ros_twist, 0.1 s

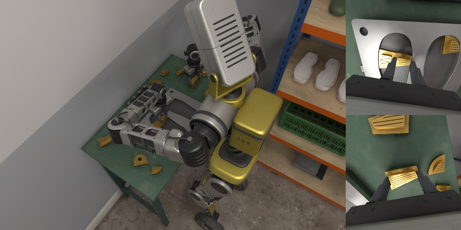R 374 -318 32, 0 0 -100, -28 -96 0, 66. L 377 -9 53, 1 -1 -100, -22 -98 0, 33. Base. Camera -154 539 1169, 36 -43 -83, -83 -55 -8

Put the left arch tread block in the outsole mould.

right_twist: {linear: {x: -0.007, y: 0.040, z: 0.153}, angular: {x: 0.01, y: 0.00, z: -0.34}}
right_gripper: {position: 0.058}
left_twist: {linear: {x: -0.011, y: 0.025, z: 0.019}, angular: {x: 0.00, y: -0.02, z: 0.09}}
left_gripper: {position: 0.033}
cmd_vel: {linear: {x: 0.000, y: 0.000}, angular: {z: 0.00}}
